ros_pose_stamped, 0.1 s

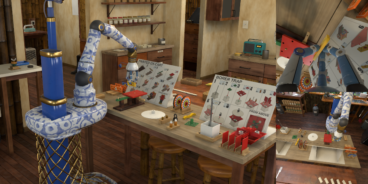R 479 -1 135, -1 1 -100, 100 0 -1, 5, tips 0 -16 147, 7 5 146, -6 4 146. Base. Camera -1135 -1700 751, 67 68 -28, 71 -70 1
pose: {position: {x: 0.4786, y: -0.0006, z: 0.1350}, orientation: {x: -0.707, y: -0.707, z: -0.001, w: 0.004}}
gripper: {position: 0.0050}
thumb: {thumb_x: 0.0000, thumb_y: -0.0156, thumb_z: 0.1467}
index: {index_x: 0.0072, index_y: 0.0047, index_z: 0.1456}
middle: {middle_x: -0.0057, middle_y: 0.0045, middle_z: 0.1458}
base: {forward: 0.0000, left: 0.0000, turn_left: 0.000}

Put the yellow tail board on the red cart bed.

pose: {position: {x: 0.4825, y: -0.0525, z: 0.1436}, orientation: {x: -0.707, y: -0.707, z: 0.002, w: 0.003}}
gripper: {position: 0.0000}
thumb: {thumb_x: 0.0000, thumb_y: -0.0110, thumb_z: 0.1437}
index: {index_x: 0.0022, index_y: 0.0008, index_z: 0.1428}
middle: {middle_x: -0.0006, middle_y: 0.0005, middle_z: 0.1424}
base: {forward: 0.0000, left: 0.0001, turn_left: 0.000}
